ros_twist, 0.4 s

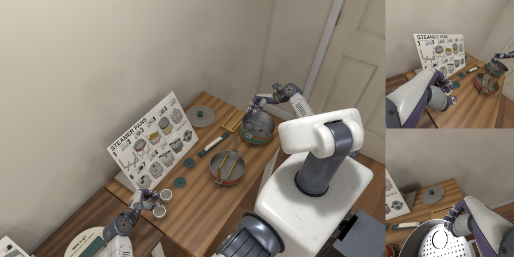R 541 -476 115, 13 74 -67, 93 -31 -17, 0, tips 14 39 124, 21 52 125, 4 54 125, -13 53 123, -27 51 109. L 461 201 202, -26 -72 -65, -94 34 0, 16, tips 15 -31 124, 21 -62 125, 4 -62 125, -12 -63 122, -28 -65 110. Base. Camera -30 459 1233, 48 -44 -76, -70 -71 -3

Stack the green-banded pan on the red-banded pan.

right_twist: {linear: {x: 0.000, y: 0.001, z: 0.174}, angular: {x: 0.00, y: 0.01, z: 0.00}}
right_gripper: {position: 0.000}
right_thumb: {thumb_x: 0.003, thumb_y: 0.000, thumb_z: -0.001}
right_index: {index_x: 0.000, index_y: 0.003, index_z: 0.002}
right_middle: {middle_x: 0.000, middle_y: 0.000, middle_z: 0.000}
right_ring: {ring_x: 0.000, ring_y: 0.000, ring_z: 0.000}
right_little: {little_x: 0.000, little_y: 0.000, little_z: 0.000}
left_twist: {linear: {x: 0.000, y: 0.000, z: 0.000}, angular: {x: 0.00, y: 0.00, z: 0.00}}
left_gripper: {position: 0.016}
left_thumb: {thumb_x: 0.000, thumb_y: 0.000, thumb_z: 0.000}
left_index: {index_x: 0.000, index_y: 0.000, index_z: 0.000}
left_middle: {middle_x: 0.000, middle_y: 0.000, middle_z: 0.000}
left_ring: {ring_x: 0.000, ring_y: 0.000, ring_z: 0.000}
left_little: {little_x: 0.000, little_y: 0.000, little_z: 0.000}
cmd_vel: {linear: {x: 0.000, y: 0.000}, angular: {z: 0.000}}
